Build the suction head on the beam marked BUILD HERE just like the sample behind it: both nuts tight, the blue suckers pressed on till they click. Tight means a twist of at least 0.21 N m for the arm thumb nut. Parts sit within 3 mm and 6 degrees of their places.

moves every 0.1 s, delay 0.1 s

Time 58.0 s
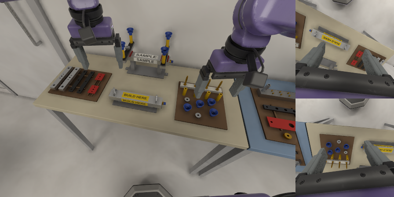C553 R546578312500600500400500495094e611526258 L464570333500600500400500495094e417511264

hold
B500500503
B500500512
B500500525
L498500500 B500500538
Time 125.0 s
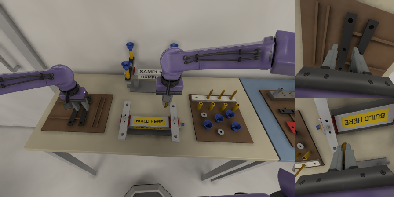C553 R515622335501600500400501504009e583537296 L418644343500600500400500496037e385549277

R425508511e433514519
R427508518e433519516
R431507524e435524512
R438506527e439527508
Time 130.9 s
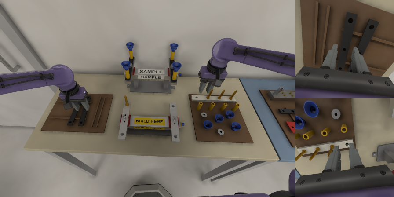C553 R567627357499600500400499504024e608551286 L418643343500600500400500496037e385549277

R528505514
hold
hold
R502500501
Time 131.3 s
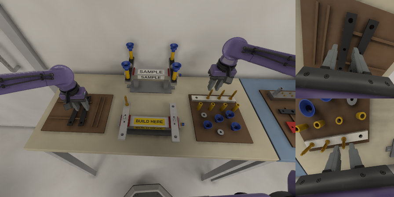C553 R579629362500600500400500504024e609554286 L418644343500600500400500496037e385549277

hold
hold
R500506500500501500500
R500514500
R500526500
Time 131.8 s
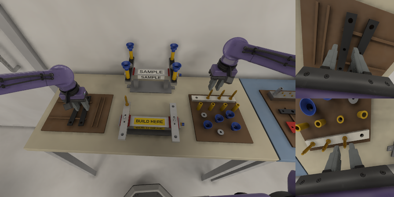C553 R579629362500600500400500504024e609554286 L418644343500600500400500496037e385549277

R500535500
R500536500
R500530500
R500519500
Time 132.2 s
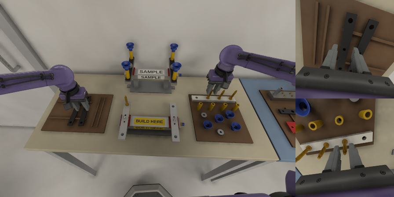C553 R579638362500600500400500505024e609557288 L418644343500600500400500496037e385549277

hold
hold
R500501500
hold
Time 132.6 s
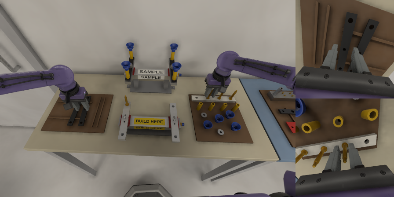C553 R579643363500600500400500505024e608559289 L418644343500600500400500496037e385549277

R500500500500500500476
hold
hold
hold
R500497500
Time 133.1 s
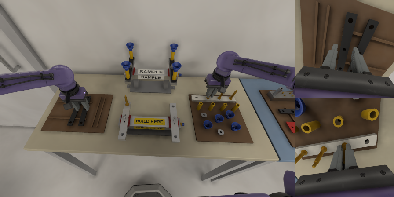C553 R579643362500600500400500505009e608559289 L418644343500600500400500496037e385549277

R500491500e503501497
R499479499
R498464499
R491456495
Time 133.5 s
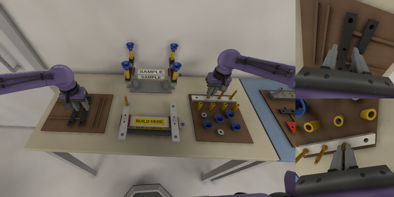C553 R579640362500600500400500505009e609559288 L418644343500600500400500496037e385549277

R480455490
R466464482
R452477476e496484497
R443488470
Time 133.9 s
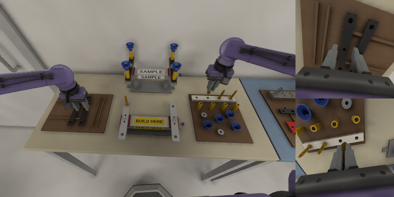C553 R573627359500600501400500505009e609553286 L418643343500600500400500496037e385549277

R438496468
R436499467
R435500466e481486510
R435500466e478487512
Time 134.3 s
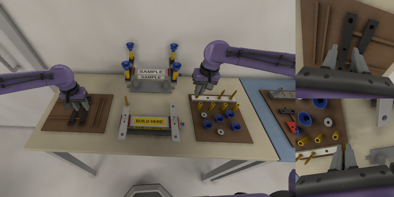C553 R554625350500600501400500505009e606548287 L418643343500600500400500496037e385549277

R435501466e475488514
R435501466e470486515
R435501466e466486516
R434500466e462486515
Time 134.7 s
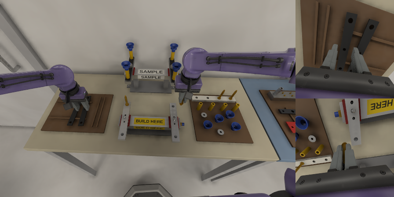C553 R534626340501600500400501505009e598544291 L418644343500600500400500496037e385549277

R434500467e459487515
R435500467e455488514
R435500467e453489513
R435500466e450490512
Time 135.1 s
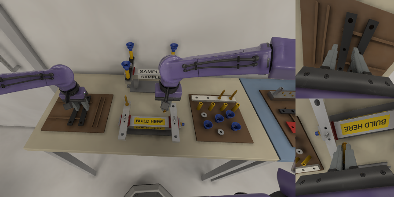C553 R514626330501600500400501505009e586539296 L418643343500600500400500496037e385549277

R434500466e447492510
R435501466e445494507
R435501467e444496505
R437501467e445498502
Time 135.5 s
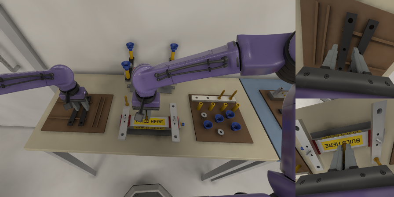C553 R494626320501600500400501505009e570536299 L418644343500600500400500496037e385549277

R440500469e447500500
R449500474e455501498
R461500480e466502497
R475500487
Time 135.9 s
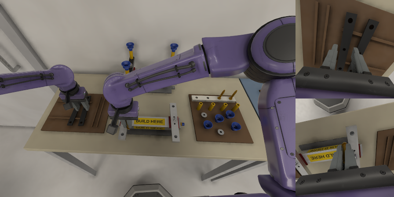C553 R477626311501600500400501505009e553536300 L418644343500600500400500496037e385549277

hold
hold
R498499500
hold
